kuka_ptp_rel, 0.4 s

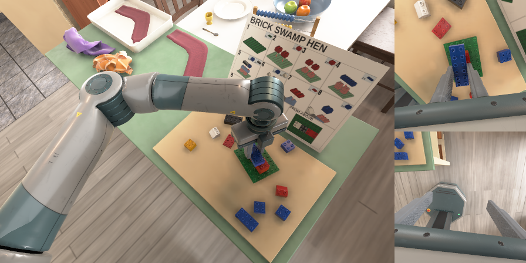R joints 113 37 -85 123 -64 96 -92, 450 -142 1127, 0 0 -100, 0 -100 0, 128. L joints 86 44 -87 90 -93 90 -58, 663 291 913, 0 0 -100, 97 -25 0, 31. Torso joints 679. Camera 444 119 1532, 17 47 -86, 81 -56 -15

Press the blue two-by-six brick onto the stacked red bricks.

L: PTP_REL {A1 -0.63, A2 -1.58, A3 0.13, A4 -1.68, A5 -0.29, A6 0.12, A7 2.56}
L: GRIP(20.9)
